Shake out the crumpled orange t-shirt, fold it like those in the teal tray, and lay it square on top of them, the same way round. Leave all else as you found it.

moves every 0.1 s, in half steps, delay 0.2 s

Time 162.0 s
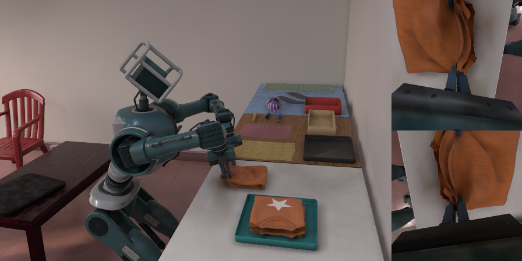C518 R526686663523597511597478496007e507613585 L534686696514597479413522545005e513636781

R511468498503504505500 L510470496501496506500
R511466495503504505500 L512468497501496506500
R511466495503506505500 L514464496499496506500
R511466495 L513466499500496504500
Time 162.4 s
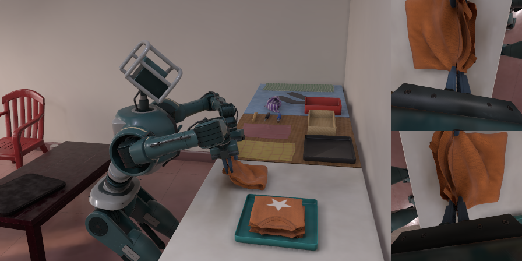C518 R528679663519597511598481493007e506611583 L536679695511597481411519542005e515634779

R508478498499502503500 L508480498
hold
hold
L501500502
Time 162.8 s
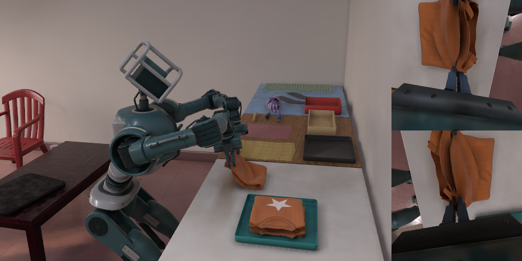C518 R530674662517598512598484491007e505610583 L538673695509598481410516541005e516632778

hold
hold
R500502500
L501500502
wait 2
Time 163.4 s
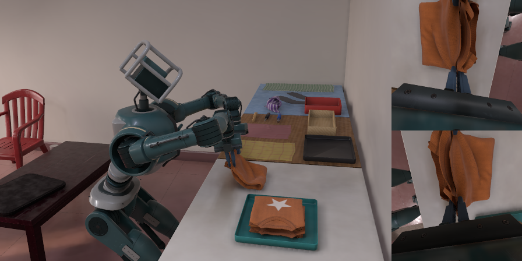C518 R530674662518598512598483491007e505610583 L539673695509598481410517541005e516632778

hold
hold
R511480498503502501500 L512482497499498503500
R520460495504502502500 L524464493
R525452494505504504500 L526454493502498503500
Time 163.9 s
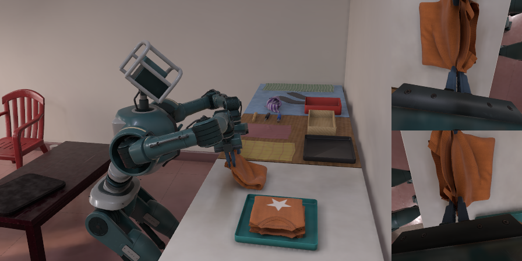C518 R531672662517598512598484490007e505610582 L540672695509598481410516540005e516631777

R524454497503504505500 L526456496502498503500e514474477
R524456497503504505500e494484506 L527456498502500503500
R522456498 L527458498503500505500
R521460499502504503500 L524460497
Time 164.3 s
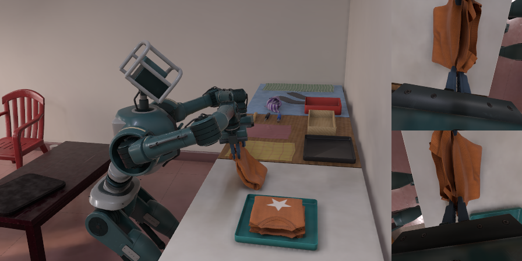C518 R537661661514598514598488487007e504607582 L546661694506598482409512539005e519627773

R521462499501504506500 L524462497502502503500
R520462502500504504500 L523462500502502503500
R518462503502504503500 L523462500502502503500
R517466501502504503500 L522466501504504502500
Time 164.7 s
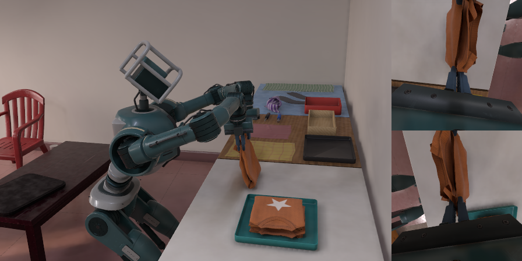C518 R541654661512598515598491485007e503605584 L551654693503599484409509540005e522623769

R517468501502504503500 L519468500504504502500
R514468503502506503500 L520468502504504502500
R511468507504506502500 L520468502502506503500
R511468507504508502500 L521468504502510503500e504478483
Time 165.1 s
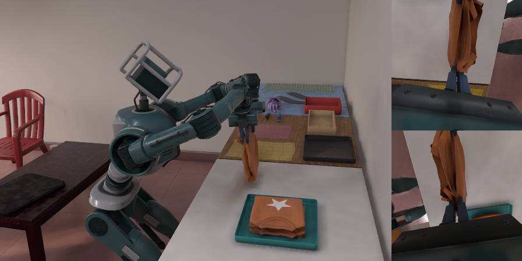C518 R545647661510598516598493482007e504603587 L555647693501599486410506543005e524620764

R510468508504512502500 L522468505503512501500e501470483
R507468512504514502500 L522470505503514501500e498466485
R506470513502514503500 L522472505503514501500e498466482
R506470513503516501500 L525472506503516501500e497464480
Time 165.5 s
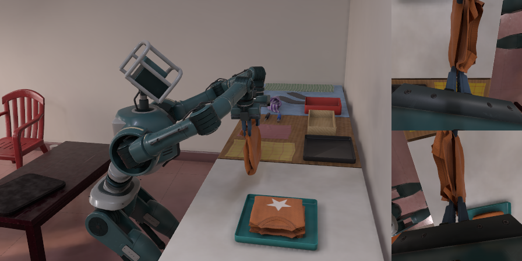C518 R547639664509598518596496473007e504601590 L560639694497599488415504552005e525614760

R505474516503518501500 L524474504503518501500e496466479
R504476514504518502500 L522476505504518500500e498470478
R504480514504518502500 L522480505504518500500e500478477
R502484515504518502500 L521484504503518501500e500480477
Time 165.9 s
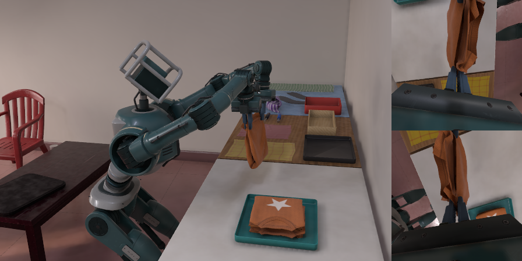C518 R548634666510598519593498462007e503597594 L565634695495599491421502561005e524607756

R502490515504518502500 L520488502503518501500e500478477
R502492515504518502500 L519492500503520501500e499476475
R501494513504518502500 L519496500506520501500e499478472
R501496513506520501500 L519496500506520501500e504486472
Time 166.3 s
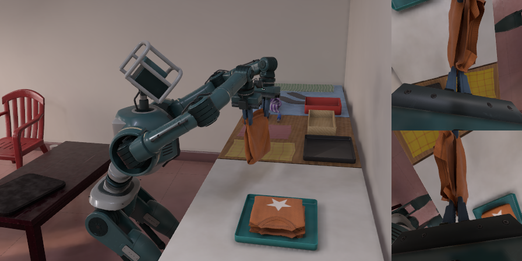C518 R548631670511597520586501449007e503596597 L570631696493600495431499573005e524603751

R499496514507520503500 L516496499506520501500e507494472
R499496517505520504500 L516498499506520501500e504492472
R499496517505522504500 L517500497506522501500e503488467
R499498517507522503500 L514498496506524501500e505490466
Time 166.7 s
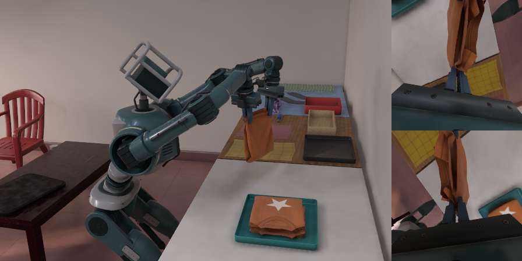C518 R548630673512597522577505437007e502595599 L573631696491600500443495582005e525600745

R498500515507520503500 L514498496506522501500e506496468
R499500510504514502500 L509500499506514501500
hold
L500500500500500500500
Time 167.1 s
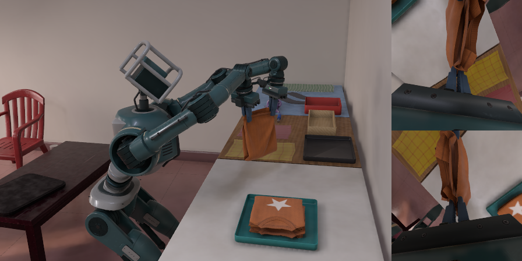C518 R548630676513596524569509428007e502594600 L576630695490599505454491588005e526599738

hold
hold
hold
hold
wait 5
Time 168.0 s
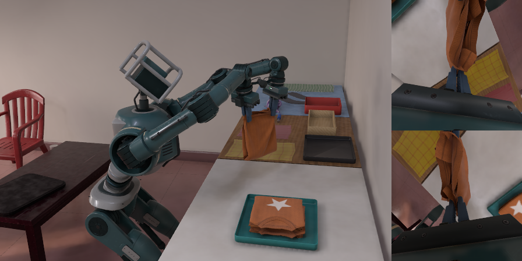C518 R548630676513596524569509428007e502594600 L576630695490599505454491588005e526599738

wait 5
B501498496
B504494486
B507487471
B510481456
B512475444
B513471436
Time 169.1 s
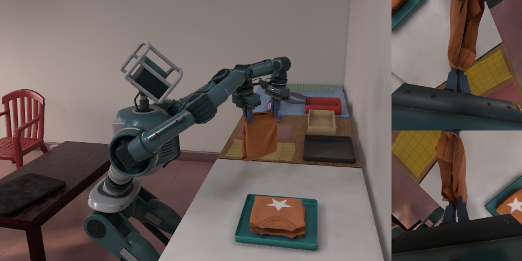C518 R550630662515596523563508423007e498594590 L579630679490599505461491592005e533599726

B514469430
B515468428
B515469430
B513471435
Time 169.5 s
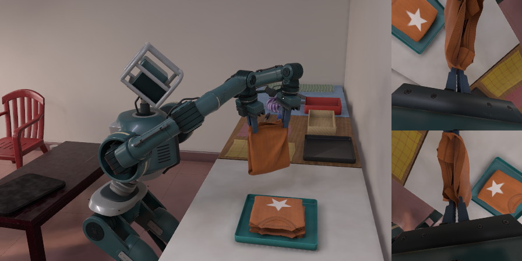C518 R549630630519596520548509413007e483594565 L581630641491599507478491597005e545599691

B511474443
B510480454
B507486468
B504493484
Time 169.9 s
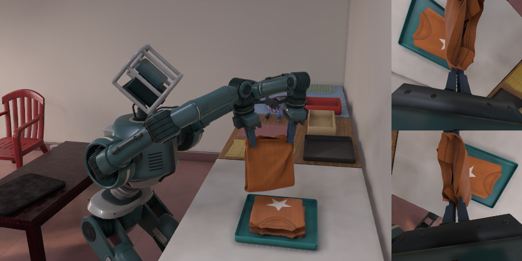C518 R541630594522596516530509405007e467594547 L575630599493599509498491600005e549599660

hold
hold
hold
hold
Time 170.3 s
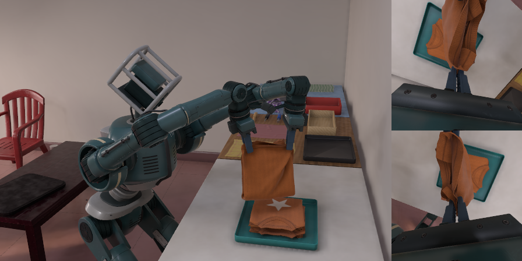C518 R540630589523596515527509404007e464594544 L574630594493599509501491600005e550599655

hold
R507502512503506501500 L509504506502506499500
R514506527504510500500 L515506512504512500500e497496499
R517508532504514500500 L519508516504512500500e497494502
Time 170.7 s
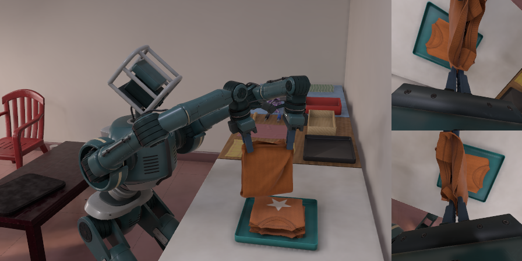C518 R541630590523596516526509404007e465594545 L574630594493599509502491600005e550599655

R516508530506514501500 L517506516503512498500e499496503
R516506530507514500500 L517506516505512497500e501500502
R517508532506514499500 L518508515506514499500
R516508530504514500500 L518508515506514499500
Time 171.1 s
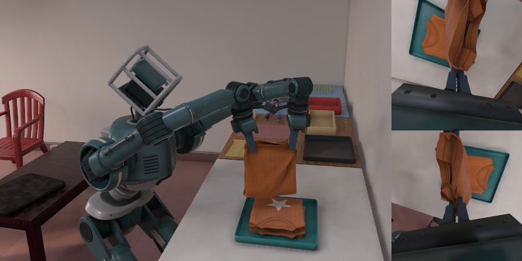C518 R544632597524595517517513402007e468594549 L578632598495599514511487599004e549599656

R518506529504514500500 L517508516506512499500e498494501
R519506531506514499500 L517506516503512498500e496490505
R516506530506514499500 L516506514503512498500e498494504
R518506529506514499500 L516508514505512497490e500500504
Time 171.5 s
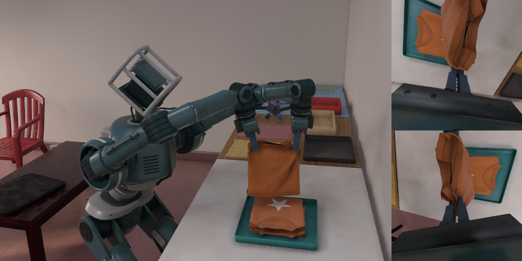C518 R548634603526595518507517402007e471595554 L582633601497598518520483596004e549598656

R519506531505514497500 L516506514505512497500e502500503
R519508531505514497500 L517508516505512497500e503502505
R518506529504514500500 L517508516503512498500e504502507
R518506529504514500500 L517508516503512498500
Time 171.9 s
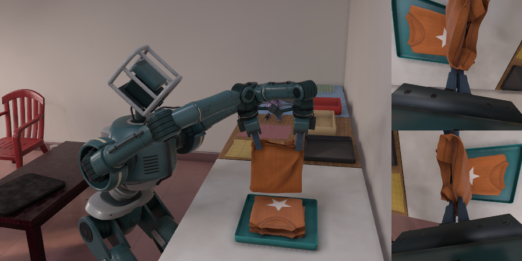C518 R551635609529594519498520402007e474595558 L585635603500598521527480594004e550598657

R518506529505512497500 L513506513505512497500
R510504517503508498500 L507504507
hold
R500500500
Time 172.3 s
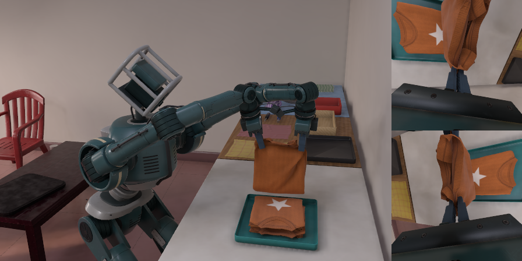C518 R555636615532593519489524404007e476596563 L588636607504597524535476591004e550599658

L500500500
hold
hold
R501498502
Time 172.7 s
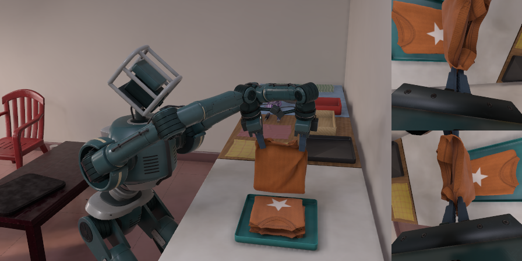C518 R555636615532593519489524404007e476596563 L588636607504597524535476591004e550599658

R499498503 L498498501
hold
hold
L500500500
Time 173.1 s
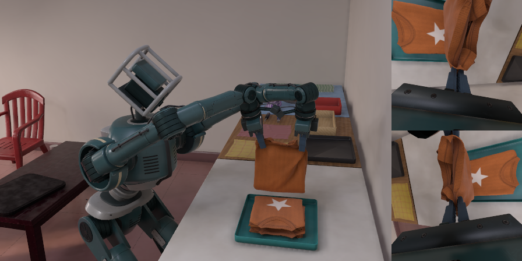C518 R555636616532593519489524404007e476596563 L588636607504597524534476591004e550599658

hold
hold
hold
hold
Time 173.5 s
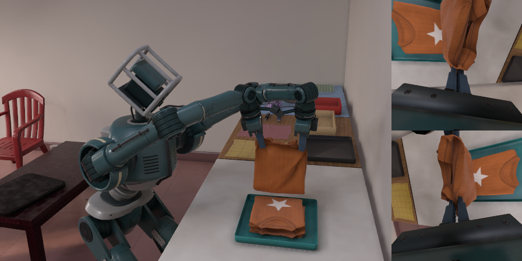C518 R555636616532593519489524404007e476595563 L588636607504597524535476591004e550599658

hold
hold
hold
hold
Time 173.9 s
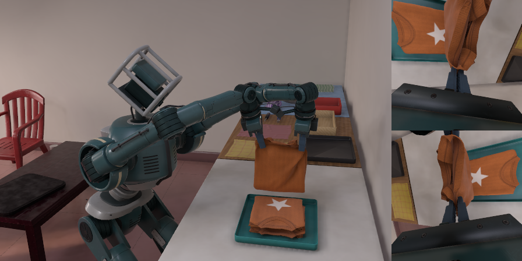C518 R555636616532593519489524404007e476595563 L588636607504597524535476591004e550599658

hold
hold
hold
hold
